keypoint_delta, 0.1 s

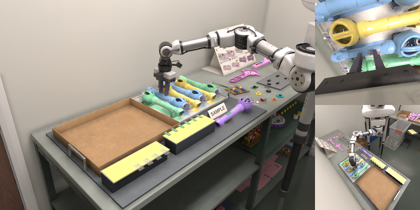R 29 584 1275, -4 100 5, 69 6 -72, 31. Base. Camera 663, 0 46 89, 100 0 0

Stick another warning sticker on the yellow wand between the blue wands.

R500505500 B500500500
